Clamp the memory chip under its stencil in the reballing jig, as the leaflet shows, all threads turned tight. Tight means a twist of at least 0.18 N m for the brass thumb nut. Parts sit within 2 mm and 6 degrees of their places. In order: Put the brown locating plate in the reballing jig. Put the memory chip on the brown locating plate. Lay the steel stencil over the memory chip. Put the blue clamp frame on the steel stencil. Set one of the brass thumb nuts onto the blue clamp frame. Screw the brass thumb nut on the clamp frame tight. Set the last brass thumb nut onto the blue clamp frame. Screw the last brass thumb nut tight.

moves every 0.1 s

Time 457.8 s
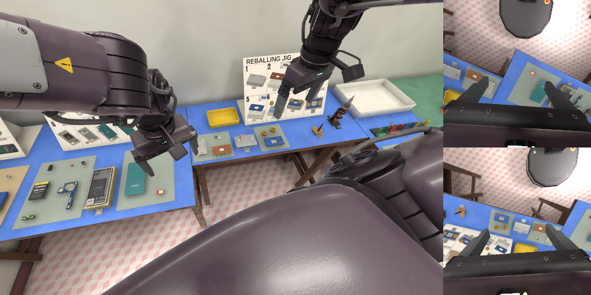C556 R550586337500600500415500448110e599502280 L470601302500600500415500448110e438489242

R500499498 L500499498
hold
R500500500500502501500
R501502502500504503500 L499500499
R502504503500506505500e510513502
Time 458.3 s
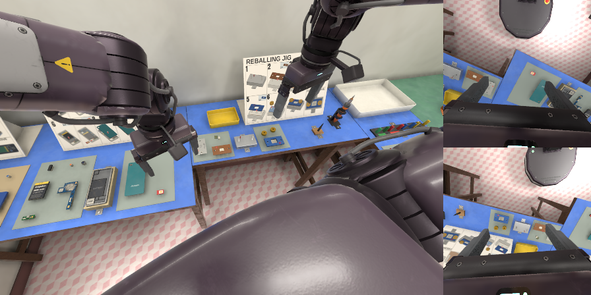C556 R551587338498600500413498450110e600503280 L470601302500600500415500448110e438489242

R503507505500508506500e515519504
R503510506500509508500e516523505
R501513507499511509500e517527506
R498517507498512510500e516532509
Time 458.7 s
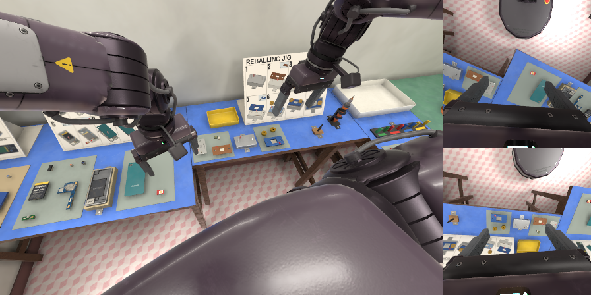C556 R551591341486599500408487463110e607513282 L470601302500600500415500448110e438489242

R495522507496512511500e516537511
R490525507495512511500e513541515
R485528506494511510500e509544519
R478531505493510509500e503545524
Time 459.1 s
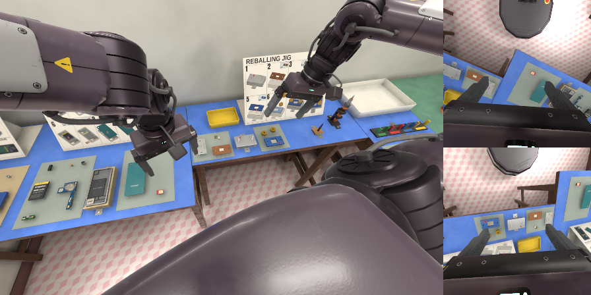C556 R547602345469595496407469482110e613530287 L470601302500600500415500448110e438489242

R471532504492508507500e499546528
R465532502492505505500e492542532
R460531500493503503500e484537535
R457529498493501501500e478535535
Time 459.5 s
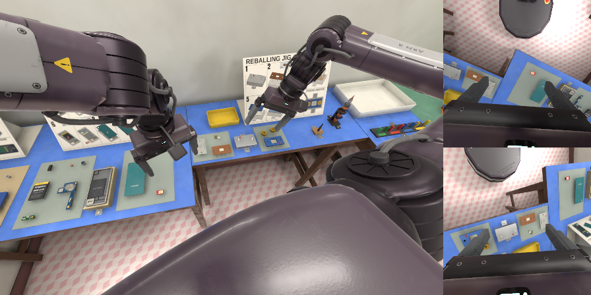C556 R533617346461591488408460494110e610548300 L470601302500600500415500448110e438489241

R456526497495499498500e473528538 L500499498
R457523497496498495500e468517537
R459518498499497494500e464509537
R463515499501496492500e461505535
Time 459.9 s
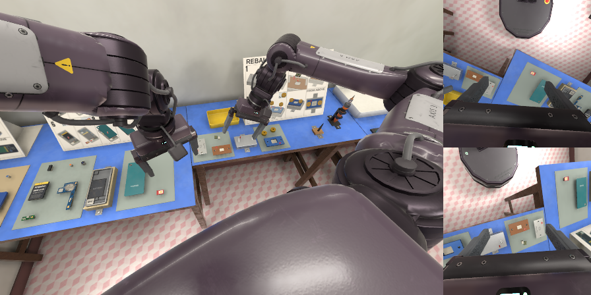C556 R514627346467592481407465494110e596557316 L470601302500600500415500448110e438489241

R469512500503496490500e461499530
R476509503505496489500e461494527
R481505506507496489500e465489520
R485502508508497490500e467488518
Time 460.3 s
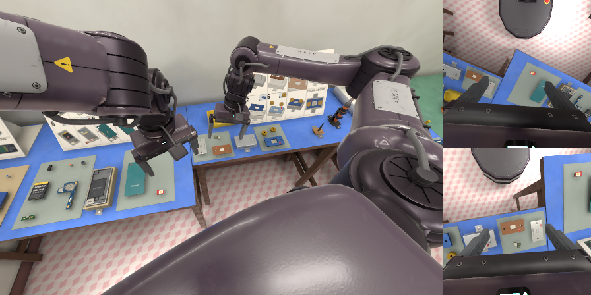C556 R503632348483597485403481486110e581555327 L470601302500600500415500448110e438489241

R489500509508497491500e470486514 Le502501503
R492498510508498491500e473486511
R495496510507499493500e476487507
R496497507506499495500e484491505
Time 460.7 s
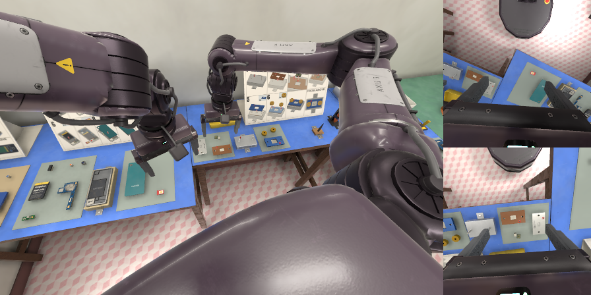C556 R499632352496600496402495482110e570549332 L471601302500600500415500448110e439489241

R498497506505499496500e488492503
hold
hold
R499498499
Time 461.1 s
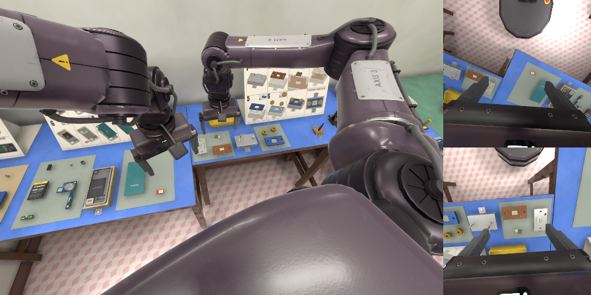C556 R499630354500600500402500481110e567545332 L471600302500600500415500448110e439489241

hold
hold
hold
R500499498
R500499497
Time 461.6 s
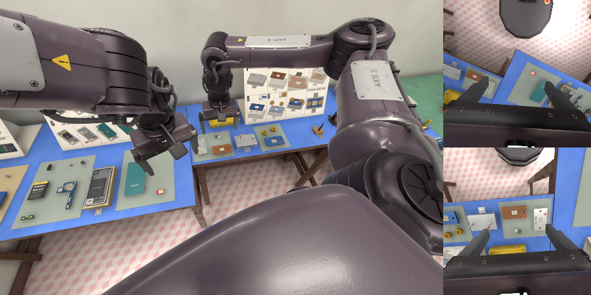C556 R499630354500600500402500481110e567545332 L471600302500600500415500448110e439489241

R500498497
hold
hold
R500501498500500500484
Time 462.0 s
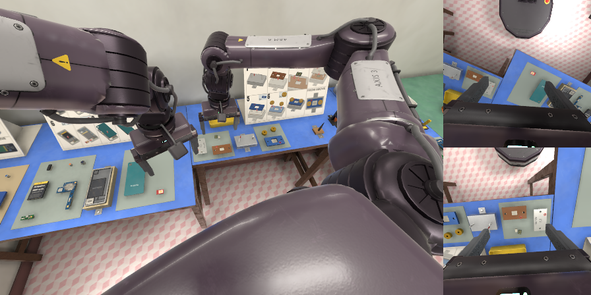C556 R499630354500600500402500481110e567545332 L471600302500600500415500448110e439489241

R501509499
R503519499501500499500e497504502
R504532499e495508502 Le499499504
R504541500e496514503
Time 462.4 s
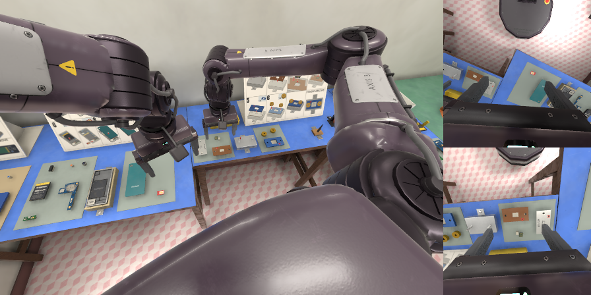C556 R500638354500600500402500481095e566549333 L471602302500600500415500448110e438490242

R504542499500500500500e494518502
R502535499
R501528499
R500519498
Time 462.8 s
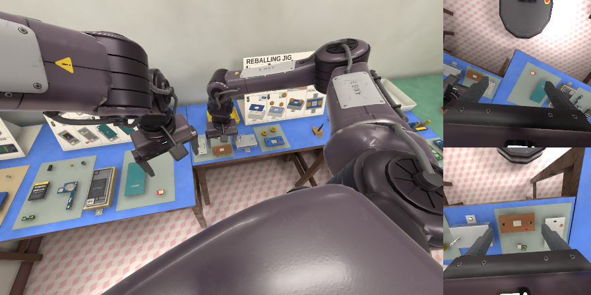C556 R501656354501600500402501481094e564555333 L471601302500600500415500448110e438489241

R500509498
R500502499
hold
hold
hold
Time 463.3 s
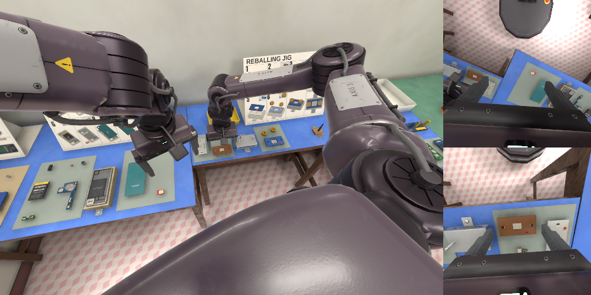C556 R501659354500600500402500481094e563556333 L471601302500600500415500448110e438489241

R499506498
R499512498
R500513499
R500510499500500501500
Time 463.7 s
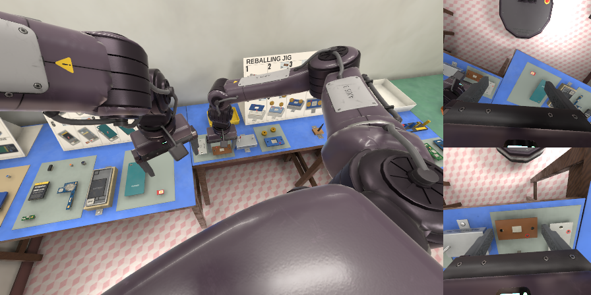C556 R501662354501600500402501481094e562558333 L471601302500600500415500448110e438489241

R500505498
hold
R499499499
hold
R500499499500500500486
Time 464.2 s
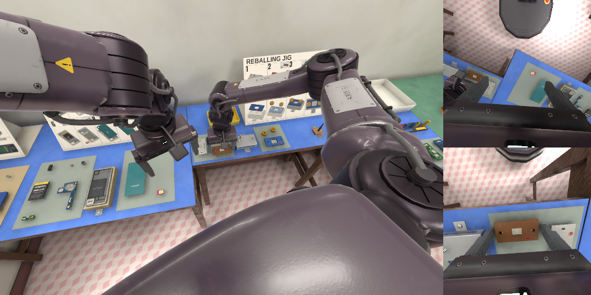C556 R501665354500600500402500481094e562559333 L471601302500600500415500448110e438489241

hold
hold
hold
hold
hold
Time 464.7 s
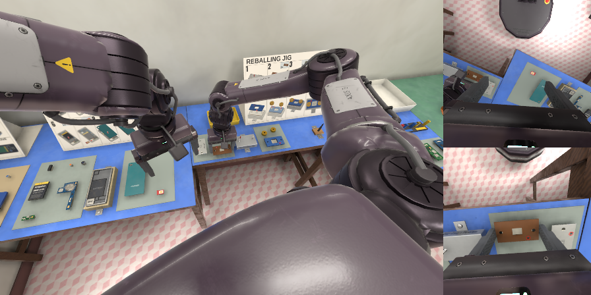C556 R501665354500600500402500481083e562559333 L471601302500600500415500448110e438489241

R499497499
R500487499
R502476499
R512469503
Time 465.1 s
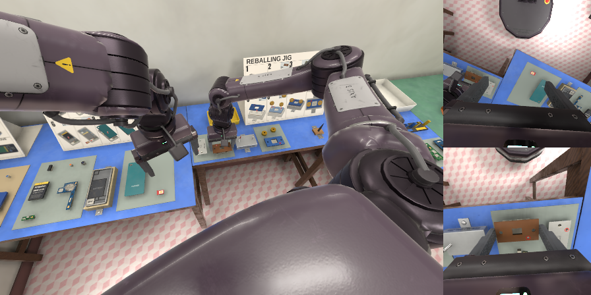C556 R501659355500600500402500482083e564557333 L471601302500600500415500448110e438489241

R525470509e520484496
R537480514
R544493516
R542500516
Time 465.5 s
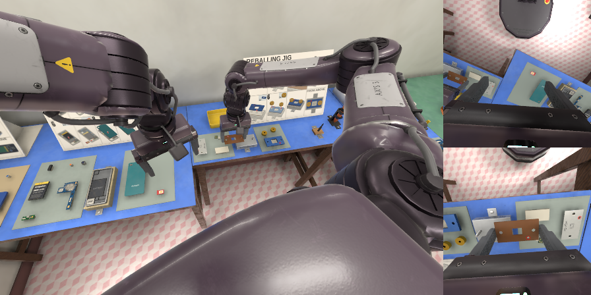C556 R514651360500600500402499481083e577552329 L471601302500600500415500448110e438489242

R534501514
R524503509
R515505505
R506504501
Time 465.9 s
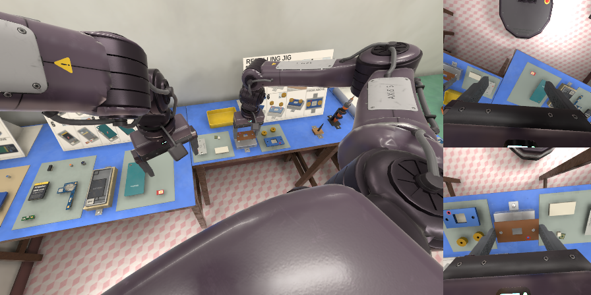C556 R527653365499600500402499481083e582553326 L470601302500600500415500448110e438489241

R502501499
hold
hold
hold
R500501499
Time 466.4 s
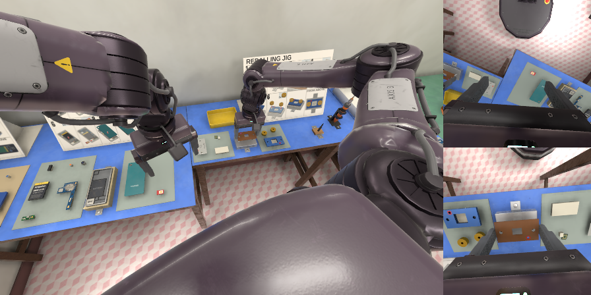C556 R528653366500600500402500481083e583553326 L470601302500600500415500448110e438489241

R500503499
R500504499
R500504499
R500504499
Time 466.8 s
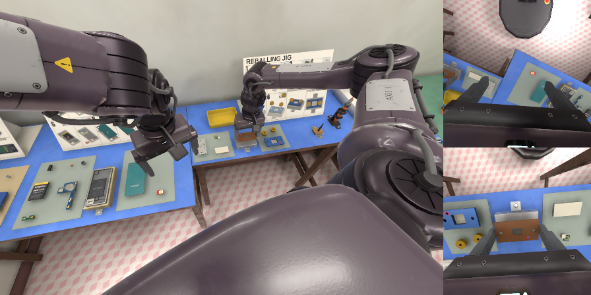C556 R528656366500600500402500482083e582554326 L470601302500600500415500448110e438489241

R499504498
R499505498
R500505499
R500505499
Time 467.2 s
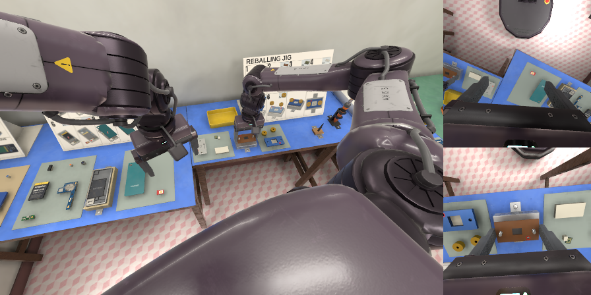C556 R528658366500600500402500481083e581555327 L470601302500600500415500448110e438489241

R500504499e495500503
R500504499e494500504
R499504499e495502503
R500504498e495501503
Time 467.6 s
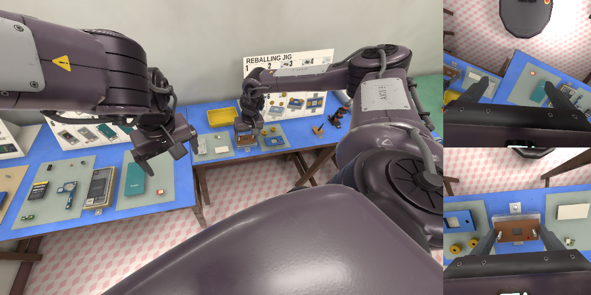C556 R528660366500600500402500481083e580555327 L470600302500600500415500448110e438489241

R500503498e496500502
R500502498e495502503
Re497504502
hold
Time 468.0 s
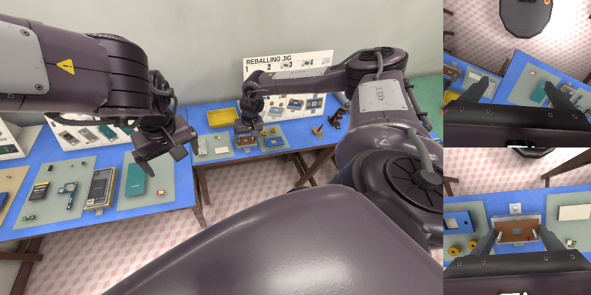C556 R528662366500600500402500481083e580555327 L470601302500600500415500448110e438489242

hold
R500499499500500500510
hold
hold
hold
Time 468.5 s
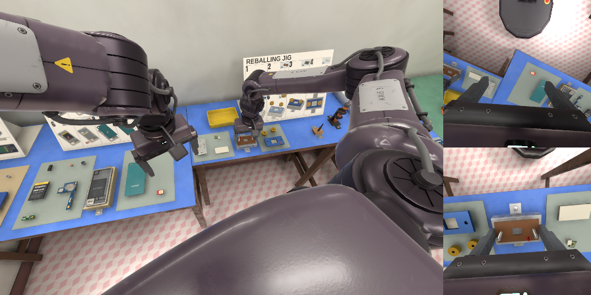C556 R528662366500600500402500481083e580555327 L470601302500600500415500448110e438489241

hold
hold
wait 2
R498486499
R494473500
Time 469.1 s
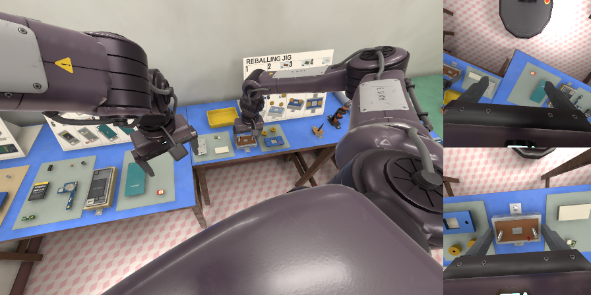C556 R528660366500600500402500481093e580555327 L470601302500600500415500448110e438489241

R478473504500504500500
R461480508500507499500
R448489511500508499500
R444497512500508500500e447501516
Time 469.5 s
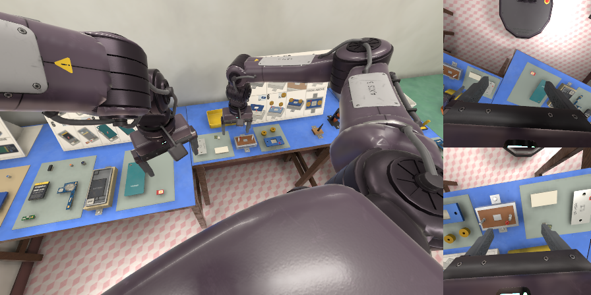C556 R513651370500600500401500490093e569553332 L470601302500600500415500448110e438489241

R448505511500508500500
R456509509501507500500
R474515504501504500500
R490518501
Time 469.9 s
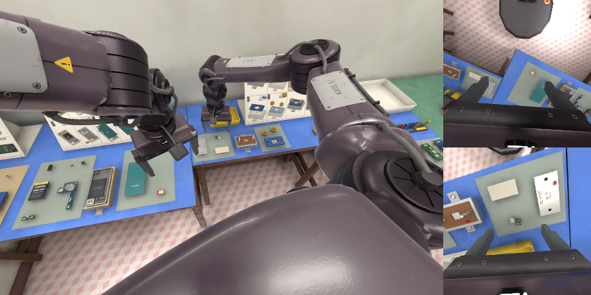C556 R495654373500600500400500499093e551556335 L471601302500600500415500448110e439489241

R499512500
hold
hold
hold
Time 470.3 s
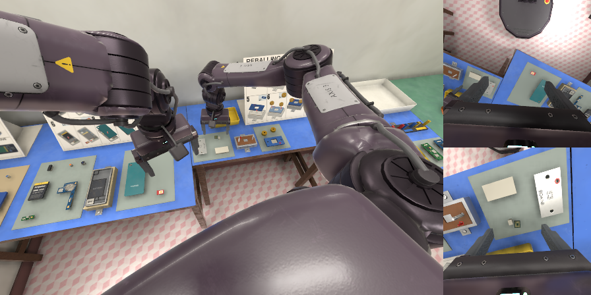C556 R494659374500600500400500500093e549558335 L471601302500600500415500448110e438489241

R499500498500481500460
R499502498500462500460
R499503498500452500460e490492501
R498504499500448500460
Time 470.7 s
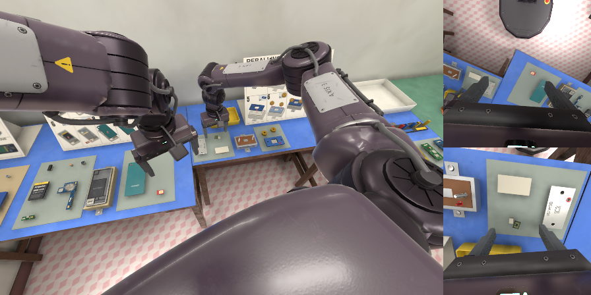C556 R494660374500600500411500454077e548556335 L471601302500600500415500448110e438489241

R498503499500446500460
R499504498500446500463
R499504498500448500500
R499506499500454500500
